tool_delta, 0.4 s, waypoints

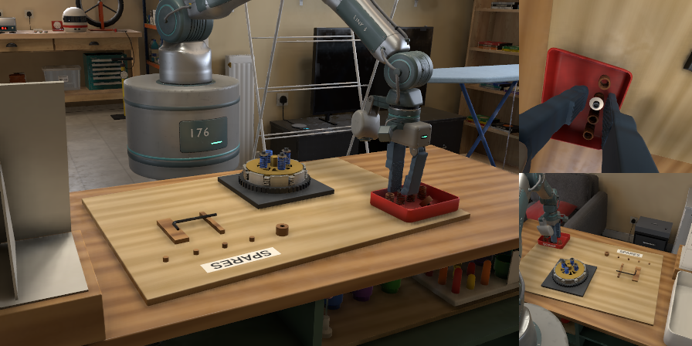R 301 378 1050, 0 100 0, -50 0 87, 27. Base. Camera 431, 0 32 95, 100 -1 0

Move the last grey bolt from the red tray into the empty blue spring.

R499499508500500500500 B500500500
